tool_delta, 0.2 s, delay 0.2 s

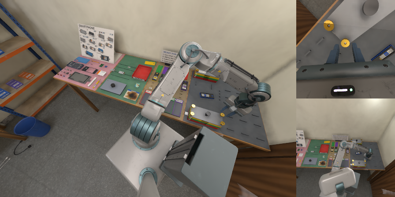R 495 582 264, 0 100 1, -56 -1 83, 32. Base. Head -51 57. Camera 691, 0 84 54, 100 0 0

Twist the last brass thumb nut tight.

R483512437500500424537
